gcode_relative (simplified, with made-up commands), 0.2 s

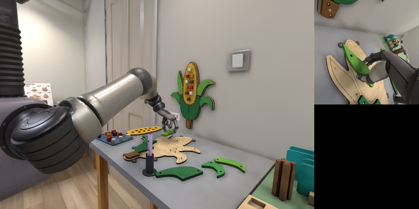R 610 -130 53, 0 0 -100, 9 -100 0, 30, tips 13 17 104, 20 60 105, 5 60 105, -9 36 46. Base. Camera -74 -477 286, 84 52 -13, 53 -85 2

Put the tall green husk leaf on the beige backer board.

G91 G1 X-2.1 Y21.2 Z-10.2 A0.3 B-0.2 C-3.0 S15.4
